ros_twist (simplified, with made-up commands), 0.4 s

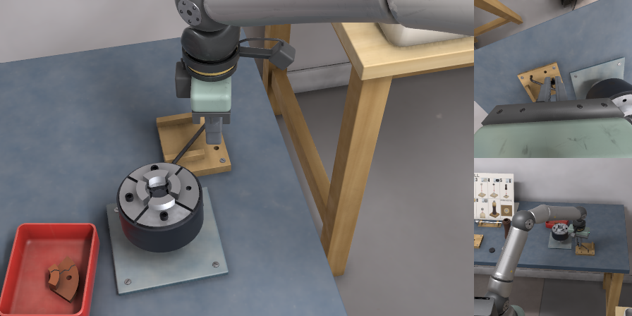R 511 -360 73, 0 0 -100, 24 97 0, 9. Camera 638 255 768, -16 -62 -77, -97 24 1

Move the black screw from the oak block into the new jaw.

twist: {linear: {x: 0.068, y: 0.141, z: 0.142}, angular: {x: -0.01, y: -0.01, z: 0.30}}
gripper: {position: 0.006}
